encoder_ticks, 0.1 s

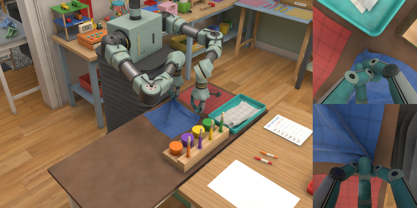R joints 73 19 -84 128 -146 125 101, 324 -45 44, 0 0 -100, -80 60 0, 9, tips 0 -5 144, 1 9 142, 21 -13 130. L joints 87 2 -96 79 -122 99 12, 497 -68 44, 0 0 -100, 83 -56 0, 7, tips 0 1 143, -21 12 129, 4 -8 140. Torso joints 260. Base. Camera 1139 -1188 1009, -52 62 -59, 77 63 -1
2882,2265,1093,3509,386,3472,3193,9,0,-5,144,1,9,142,21,-13,130,3038,2075,951,2941,661,3177,2184,7,0,1,143,-21,12,129,4,-8,140,260,0,0,2048

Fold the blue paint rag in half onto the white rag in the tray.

2882,2264,1093,3508,386,3473,3193,18,0,10,134,-14,-8,128,21,-13,129,3038,2074,951,2941,661,3177,2184,0,0,9,147,4,-2,146,-12,-8,147,260,0,0,2048
